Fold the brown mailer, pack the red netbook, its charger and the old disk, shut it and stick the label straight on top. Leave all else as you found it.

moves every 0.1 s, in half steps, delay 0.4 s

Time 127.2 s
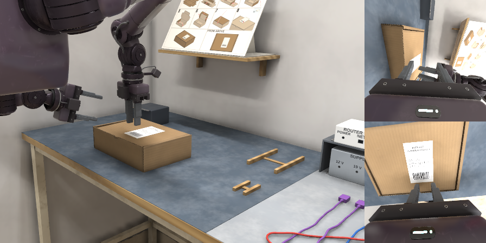C516 R464580531500600500567500426038e502473475 L435571537571531563523405521060e320548525

R514466431498500501500
R510476450e514482455
R507484469
R503492486
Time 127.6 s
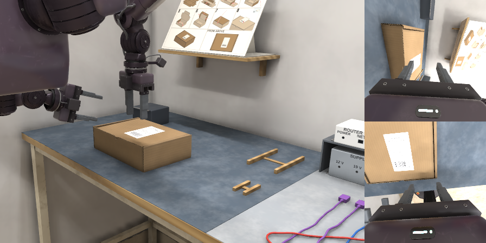C516 R469570512500600501567501426060e511466458 L435571537571531563523405521060e320548525

hold
hold
hold
hold
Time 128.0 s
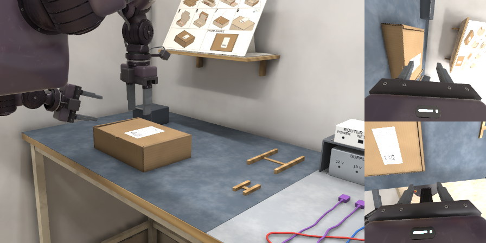C516 R471565502500600500567500426060e514464451 L435571537571531563523405521060e320548525

hold
hold
hold
hold
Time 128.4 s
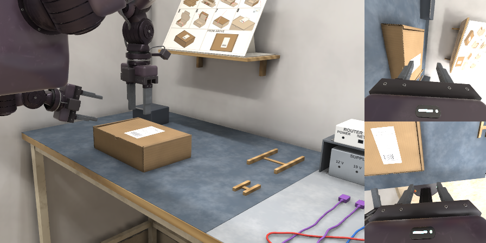C516 R471565503500600500567500426060e514464451 L435571537571531563523405521060e320548525

hold
hold
hold
hold
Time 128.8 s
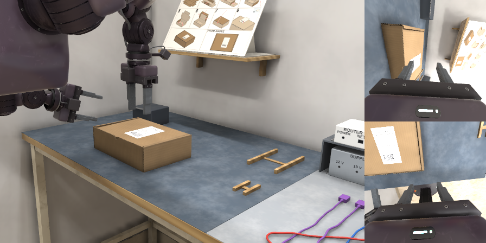C516 R471565503500600500567500426060e514464451 L435571537571531563523405521060e320548525

hold
hold
hold
hold
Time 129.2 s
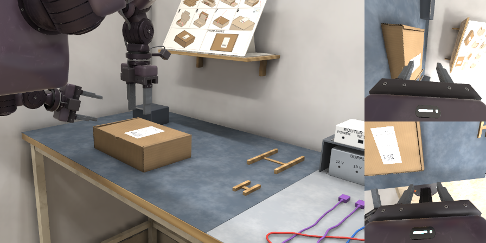C516 R471565503500600500567500426060e514464451 L435571537571531563523405521060e320548525

done
